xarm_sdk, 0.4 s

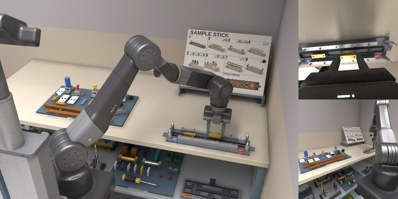R 427 -497 59, 0 0 -100, 0 -100 0, 49. Base. Camera -699 -518 933, 81 23 -54, 26 -96 -1
arm.set_servo_cartesian([427.1, -496.7, 59.2, 179.9, 0.2, -0.1])
arm.set_gripper_position(379)
base.move(0.0, 0.0, 0.0)

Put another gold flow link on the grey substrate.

arm.set_servo_cartesian([426.9, -495.2, 47.2, 179.9, 0.2, -0.1])
arm.set_gripper_position(294)
